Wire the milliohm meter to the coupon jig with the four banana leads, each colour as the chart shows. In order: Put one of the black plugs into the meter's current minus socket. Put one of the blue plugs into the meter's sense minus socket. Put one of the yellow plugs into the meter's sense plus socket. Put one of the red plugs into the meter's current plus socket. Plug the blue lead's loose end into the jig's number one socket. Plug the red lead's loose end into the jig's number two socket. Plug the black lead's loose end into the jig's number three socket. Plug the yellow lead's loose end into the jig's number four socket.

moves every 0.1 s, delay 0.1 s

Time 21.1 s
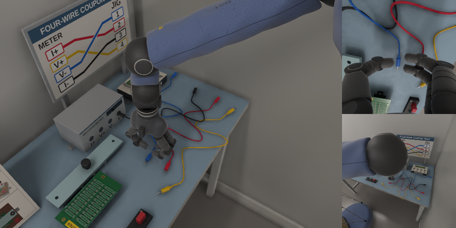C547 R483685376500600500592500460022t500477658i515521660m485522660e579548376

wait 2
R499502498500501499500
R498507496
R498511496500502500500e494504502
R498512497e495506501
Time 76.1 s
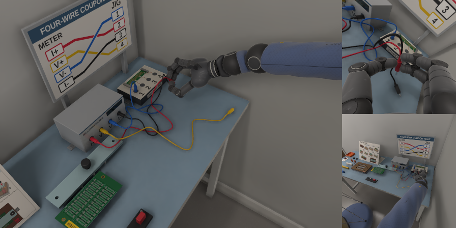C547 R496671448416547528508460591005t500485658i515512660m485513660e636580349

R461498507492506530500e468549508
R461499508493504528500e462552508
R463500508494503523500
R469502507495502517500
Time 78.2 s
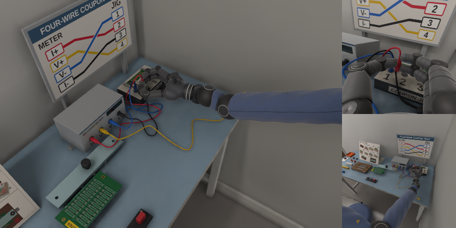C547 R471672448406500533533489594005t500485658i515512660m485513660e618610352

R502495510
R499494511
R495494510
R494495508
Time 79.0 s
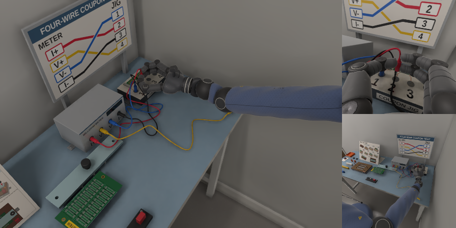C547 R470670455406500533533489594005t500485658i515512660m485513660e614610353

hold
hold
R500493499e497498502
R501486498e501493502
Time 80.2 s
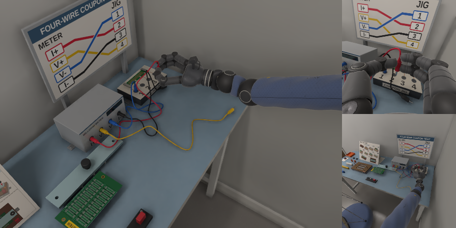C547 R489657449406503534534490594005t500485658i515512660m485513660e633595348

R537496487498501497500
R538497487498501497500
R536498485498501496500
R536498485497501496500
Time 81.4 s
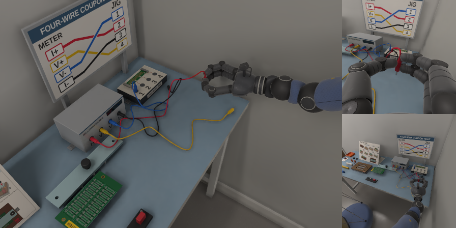C547 R529657433409517539538493592005t500485658i515512660m485513660e657566332

hold
hold
hold
R504500496
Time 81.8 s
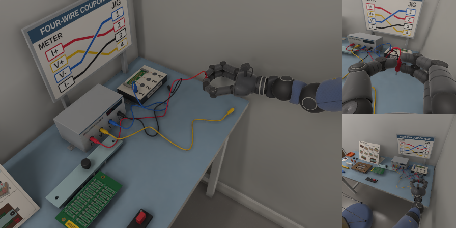C547 R530657433409517539538493592005t500485658i515512660m485513660e657566332

R509502492
R517505485
R524508480
R527509478
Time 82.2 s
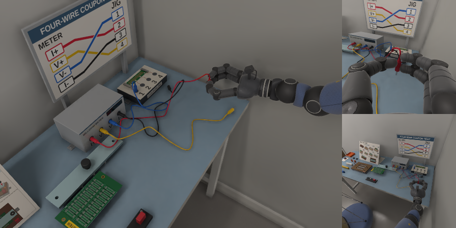C547 R535659429409517539538493592005t500485658i515512660m485513660e659563330

R525507480
R520504483
R513496488
R503484494
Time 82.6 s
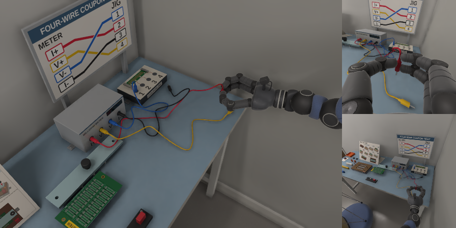C547 R545662421409517539538493592005t500485658i515512660m485512660e660558328

R495474499
R489467503e505489493
R487463505e505490494
R484463506e504492495
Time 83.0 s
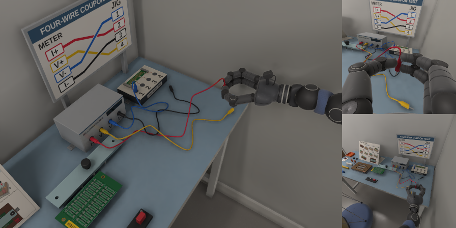C547 R543653422409517539538493592005t500485658i515512660m485512660e662554326

R482465508
R479468510
R477470512
R476471512
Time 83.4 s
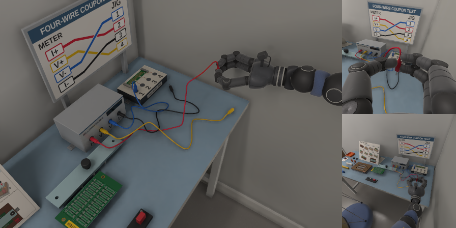C547 R536639425409517539538493592005t500485658i515512660m485512660e663550324

R476473511
R479475510
R483479508
R488485505
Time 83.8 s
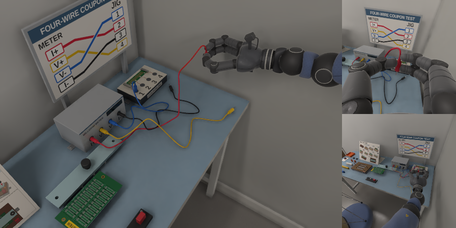C547 R525627432409517538538493592005t500485658i515512660m485512660e662551326

R493490503
R497494501
hold
hold
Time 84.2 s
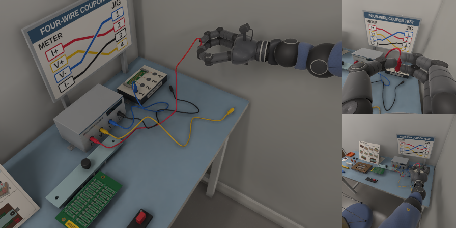C547 R522624433409517539538493592005t500485658i515512660m485512660e662552326

hold
R494499501
R488500505
R478504510501499501500
R470508514501499502500
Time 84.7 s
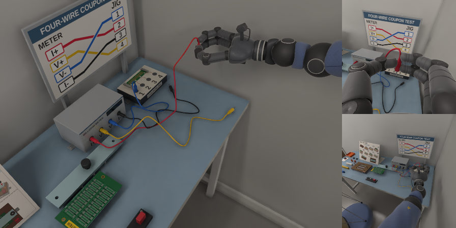C547 R520624434409517538538493592005t500485658i515512660m485512660e661554328

R465513516502499503500
R464517515502499503500
R466520512502499503500
R467521511503499503500
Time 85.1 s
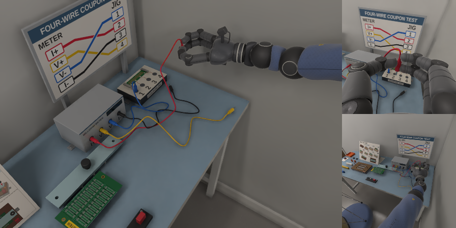C547 R506631442408512537536493593005t500485658i515512660m485512660e653568336

R468524510503499503500
R468526510502499503500
R469528509502499503500
R470528509503499503500
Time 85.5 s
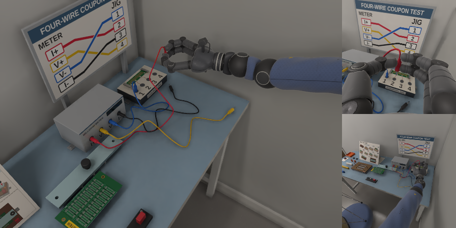C547 R492641447406507535534491594005t500485658i515512660m485513660e641585344

R471529508502499503500e467537513
R472531508502500503500e466535512
R474530508502500502500
R476531506501500501500
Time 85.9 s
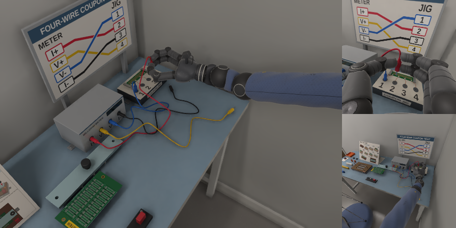C547 R478657452406501533532489594005t500485658i515512660m485512660e625603350

R481528505
R486524504
R492514503
R495508501
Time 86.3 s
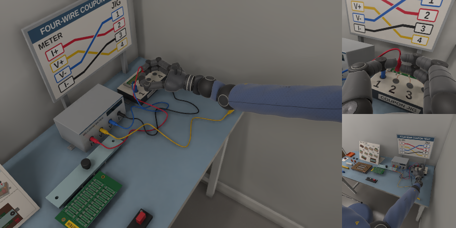C547 R471668454405500532532489594005t500485658i515512660m485512660e617611352

R498502500
hold
hold
hold
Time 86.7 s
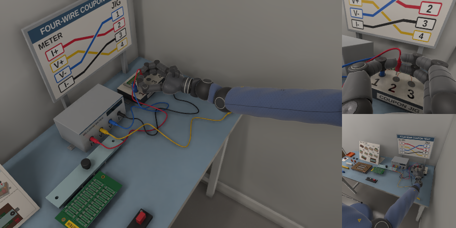C547 R470670455406500533533489594005t500485658i515512660m485512660e615613352

hold
R502500499
R504502499
R503503499499500500500
R501503499
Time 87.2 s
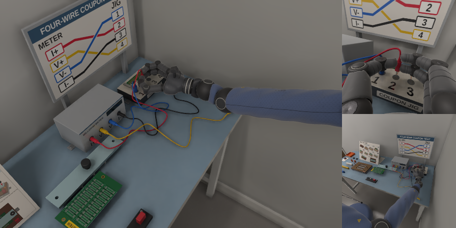C547 R471672455406500533533490594005t500485658i515512660m485512660e615613352

R499503499500500499500
R498503499
R498502499
R499503499
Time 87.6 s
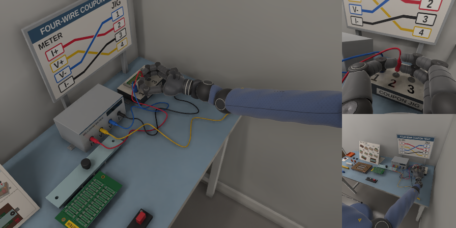C547 R470674455406501533532489594005t500485658i515512660m485513660e614614352

R500503499
R500503498t500505498i500496498m500495498
hold
hold
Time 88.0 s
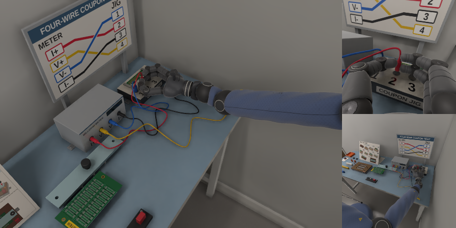C547 R470675455406501533532489594005t500485658i515512660m485513660e613615351

hold
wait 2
Rt500509495i500493496m500491496
R500499499t500515492i500488494m500487493
R500500498t500516490i500487493m500485492
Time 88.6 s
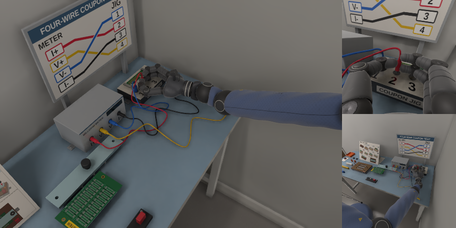C547 R470675455406501533533489594004t500486658i515512659m485512660e613615351

R500501498t500516490i500487493
R500502499t500515491
R500503499e493504502
R500504499t500516490i500487493m500485492
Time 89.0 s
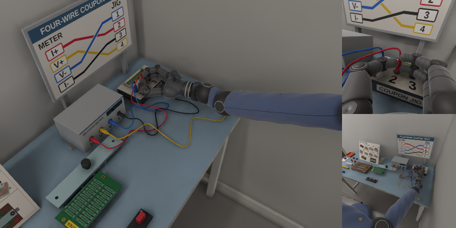C547 R470676455406501533532489594002t500486658i515511659m485512660e613616351

R500505499t500514491i500488493m500486492
R500506498
R501505499t500513492i500489494m500487493
R501504499t500511494i500491496m500489495
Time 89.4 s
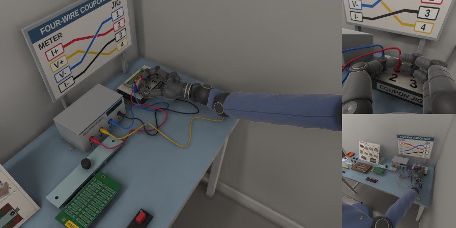C547 R470678455405501533532489594002t500486658i515511660m485512660e612617352

Rt500509496i500493497m500491496
Rt500506497i500495498m500493497
R500503499t500504498i500496498m500494498
Rt500503498i500497498m500495498
hold
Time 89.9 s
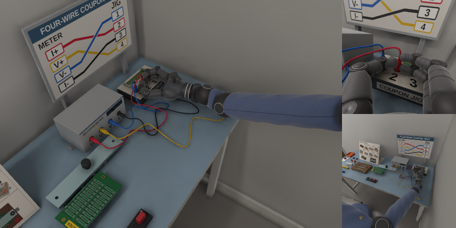C547 R470678455406501533533489594004t500485659i515511660m485512661e612617352

hold
R500501499t500503498i500498498m500497498
R500499499t500500499i500502499m500500499
Rt500497500i500505500m500505499
R500499498t500496500i500506500m500506499
Rt500496500m500506499
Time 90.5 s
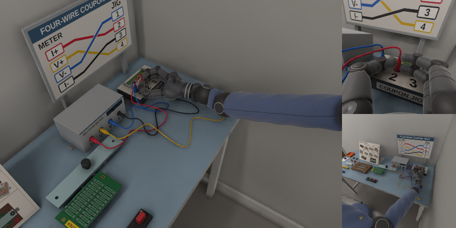C547 R470678455406501533532490594007t500484658i515513660m485513660e612616352

R502497499t500497500i500504500m500506500
R507496498t500496500i500504500m500509501
R513495496501500499500m500509501
R516492494504500495500m500504501
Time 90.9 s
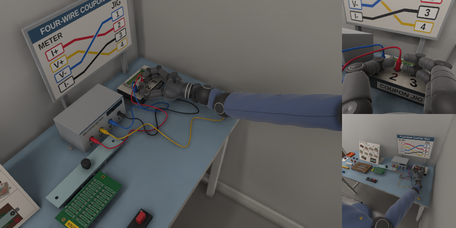C547 R472678455406501533533489594020t500478658i515520660m485521660e615615351

R518490493509499490500i500501500m500499500
R516491494513498484500
R513493496517496479500
R511494497518495477500e511461508
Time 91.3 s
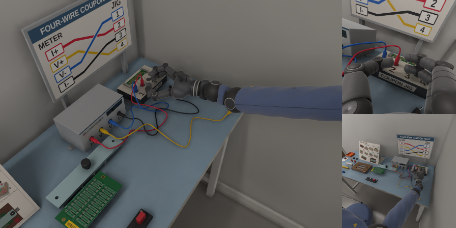C547 R478676453406510533529474592022t500477658i515521660m485523660e621606351

R511495497518494476500m500499500e509463507
R510495498517492476500
R509496498516491476500
R509496498516489476500
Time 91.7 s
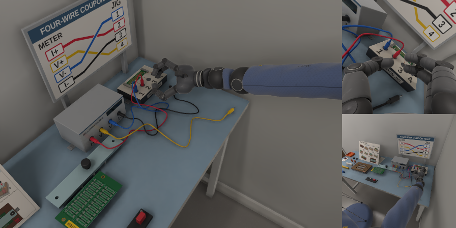C547 R483675452412536530504441581022t500477658i515521660m485522660e627588354

R508496498515488477500
R507497499515487477500
R507498499514486477500
R507497499513485478500
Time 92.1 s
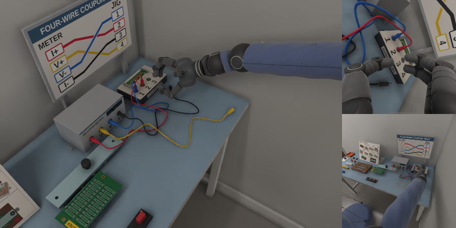C547 R488675452422557527469428562022t500477658i515521660m485521660e626580356

R507498499512484478500e482484514
R506498499511482478500
R505498500511481478500
R505500499509481479500
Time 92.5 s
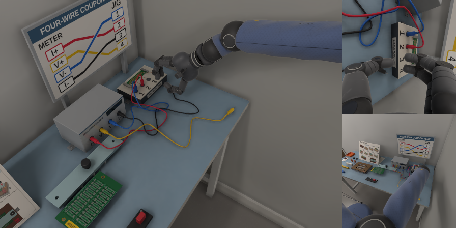C547 R491676452435573522438432540022t500477658i515521660m485521660e621575360

R505499499508480479500
R505500500507479480500
R505501500506478480500
R505502500505477480500
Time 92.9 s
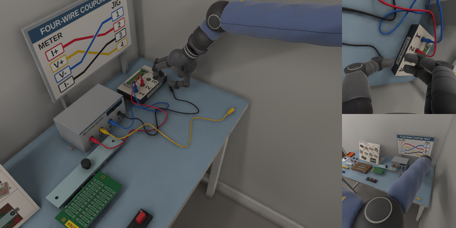C547 R494677452453587516413451510022t500477658i515521660m485521660e611570366

R505502499504477480500t500498500i500502500m500502500
R505503499502477481500e454487516
R504504500501476482500i500502500e449488518
R504505500499476483500e447489515
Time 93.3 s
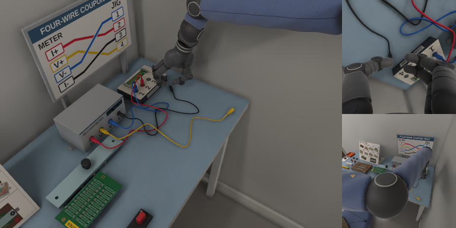C547 R498679452476597508407479471025t500475659i515523660m485523660e592563373

R504507500498478484500
R502505500498482487500
R501506499498486490500
R500506499499491493500
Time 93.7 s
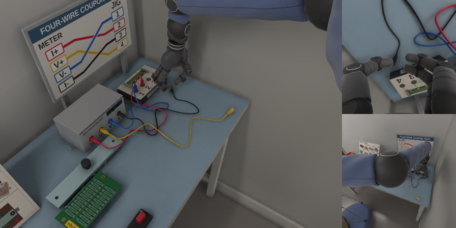C547 R500682452493600502416495446026t500475659i515523660m485523660e579560377

R500506498500495496500
R500503498500498498500
hold
hold
